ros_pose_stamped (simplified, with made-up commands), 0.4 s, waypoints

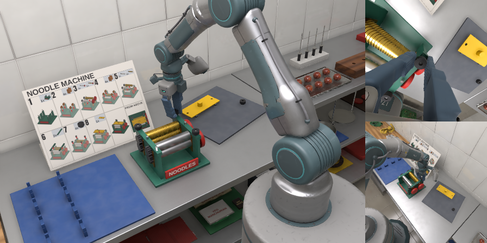R 590 -65 144, 2 -8 -100, 24 -97 8, 23. Base. Camera -325 705 928, 62 -54 -57, -68 -73 -5
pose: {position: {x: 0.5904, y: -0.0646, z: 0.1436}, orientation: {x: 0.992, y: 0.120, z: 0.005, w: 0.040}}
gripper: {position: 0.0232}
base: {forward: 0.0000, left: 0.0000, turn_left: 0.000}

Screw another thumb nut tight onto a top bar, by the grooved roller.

pose: {position: {x: 0.5907, y: -0.0652, z: 0.1444}, orientation: {x: 0.992, y: 0.120, z: 0.007, w: 0.044}}
gripper: {position: 0.0343}
base: {forward: 0.0000, left: 0.0001, turn_left: 0.000}
